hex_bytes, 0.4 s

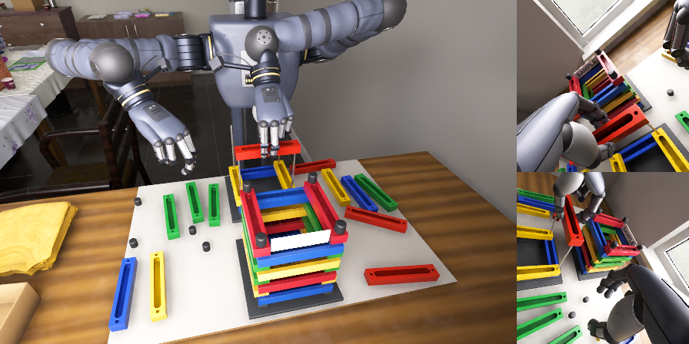R -174 358 502, 0 100 0, 84 0 -54, 41, tips 15 19 124, 24 75 126, 6 75 125, -10 40 66, -21 39 59. L 15 353 550, 1 100 0, -21 0 98, 22, tips 14 -27 124, 23 -64 125, 6 -64 125, -10 -42 56, -22 -42 51. Base. Camera 564, 0 61 79, 100 0 0

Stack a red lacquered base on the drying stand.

80080080080080080091280080080080080080080080080080080080080080080080D804B3A800800800EB6800800800800800800800800800800800800800800800800800800
